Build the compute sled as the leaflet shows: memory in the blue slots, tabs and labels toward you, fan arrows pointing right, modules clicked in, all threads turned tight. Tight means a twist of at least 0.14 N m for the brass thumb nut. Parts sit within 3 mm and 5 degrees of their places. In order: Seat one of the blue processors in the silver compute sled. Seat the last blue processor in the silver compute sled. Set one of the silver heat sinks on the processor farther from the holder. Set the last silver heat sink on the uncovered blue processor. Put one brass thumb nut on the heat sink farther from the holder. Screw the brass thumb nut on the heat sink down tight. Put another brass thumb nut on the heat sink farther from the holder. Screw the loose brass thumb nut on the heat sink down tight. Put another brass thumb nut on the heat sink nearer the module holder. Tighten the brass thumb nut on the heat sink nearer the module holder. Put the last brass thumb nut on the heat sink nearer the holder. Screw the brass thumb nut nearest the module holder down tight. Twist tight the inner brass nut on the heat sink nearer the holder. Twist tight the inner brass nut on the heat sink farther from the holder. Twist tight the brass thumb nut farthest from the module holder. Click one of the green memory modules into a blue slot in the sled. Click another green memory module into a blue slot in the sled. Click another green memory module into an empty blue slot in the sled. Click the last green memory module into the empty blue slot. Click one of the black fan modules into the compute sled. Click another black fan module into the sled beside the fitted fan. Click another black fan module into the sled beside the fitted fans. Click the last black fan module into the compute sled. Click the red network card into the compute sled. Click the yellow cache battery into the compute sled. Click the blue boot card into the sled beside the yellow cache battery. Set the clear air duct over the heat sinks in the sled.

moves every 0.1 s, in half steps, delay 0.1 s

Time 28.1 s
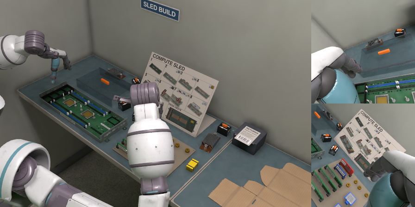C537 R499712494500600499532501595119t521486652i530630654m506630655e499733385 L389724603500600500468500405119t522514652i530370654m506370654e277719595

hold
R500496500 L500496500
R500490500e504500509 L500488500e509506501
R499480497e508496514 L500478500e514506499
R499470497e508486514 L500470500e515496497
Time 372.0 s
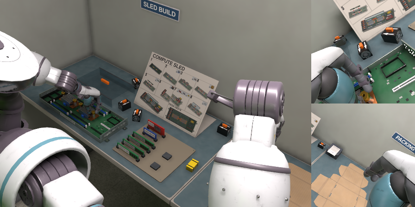C537 R565651402500600499567501574119t521486652i530630654m506630655e527677306 L427768586500600500433500426000t508454654i536430655m509444591e304666563

Lt496502499i505496500
Lt500504499i501494500
Lt507508500i494492500
Lt513509500i487492500
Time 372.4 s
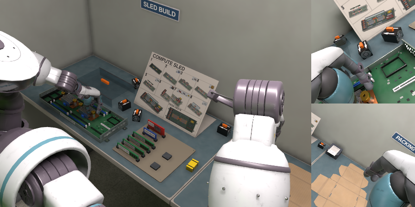C537 R565651402500600499567501574119t521486652i530630654m506630655e527677306 L427768586499600500433500426002t505457653i539425655m509444591e304666563

Lt515507500i486494500
Lt511501499i491500499
Lt505494499i496507499
Lt502488498i500513498
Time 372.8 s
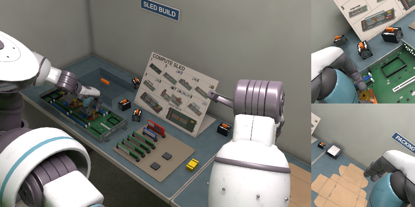C537 R565651402500600499567501574119t521486652i530630654m506630655e527677306 L427768586500600500433500426009t522462653i524421655m509444591e304666563

Lt499487498i501513498
Li502511497
Lt498488497i503511497
Lt497488497i504512497
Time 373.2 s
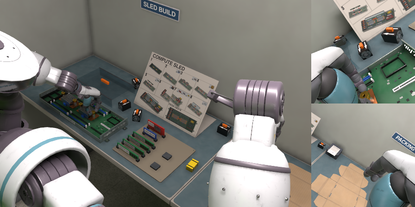C537 R565651402500600499567501574119t521486652i530630654m506630655e527677306 L427768586500600500433500426006t520460654i525423655m509444591e304666563

Lt497487497i505512497
Lt497486498i505513497
Lt498486498i504513497
Lt499485498i503513497
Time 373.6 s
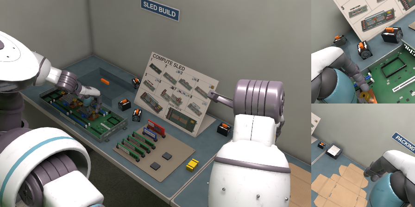C537 R565651402500600499567501574119t521486652i530630654m506630655e527677306 L427768586500600500433500426002t514458654i531426655m509444591e304666563

Lt501486498
Lt496497500i503502500
Lt496500500i504499500
Lt495502500i505497500
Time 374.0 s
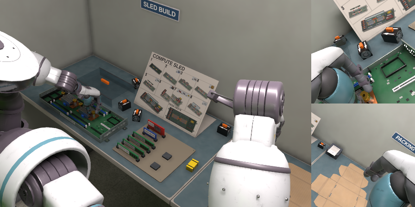C537 R565651402500600499567501574119t521486652i530630654m506630655e527677306 L427768586499600500433500426000t507454654i537430655m509444591e304666563

Lt498504500i502496500
Lt504507500i496493500
Lt512509500i490492500
Lt515508500i486493500
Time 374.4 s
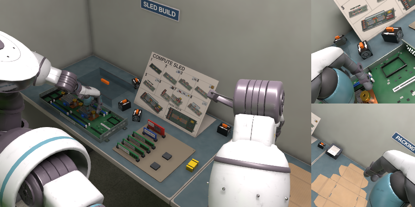C537 R565651402500600499567501574119t521486652i530630654m506630655e527677306 L427768586499600500433500426007t510460654i535422655m509444591e304666563

Lt512504500i489497500
Lt507496499i494504499
Lt504489498i499511498
Lt502486497i501513497
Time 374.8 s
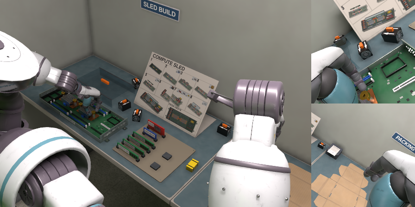C537 R565651402500600499567501574119t521486652i530630654m506630655e527677306 L427768586500600500433500426009t522462653i524422655m509444591e304666563

Lt499489498i502511498
Lt498489497
Lt497489497i503511497
L500502500t496488497i504511496
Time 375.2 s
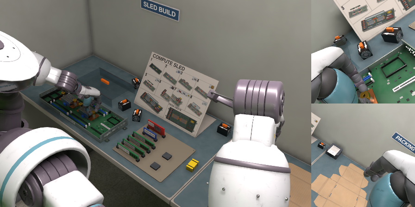C537 R565651402500600499567501574119t521486652i530630654m506630655e527677306 L427768586500600500433500426005t520459653i525424655m509444591e304666563

Lt496487498i505512497
Lt497486498i505512497
Lt498485498i504513497
Lt500485498i502513497
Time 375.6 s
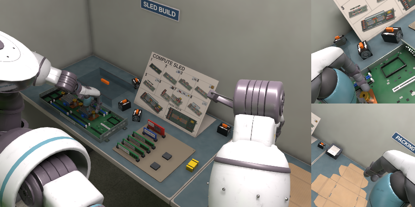C537 R565651402500600499567501574119t521486652i530630654m506630655e527677306 L427768586500600500433500426000t512456654i533427655m509444591e304666563

hold
Lt496499500i503501500
Lt495501500i505498500
Lt496502500i505497500
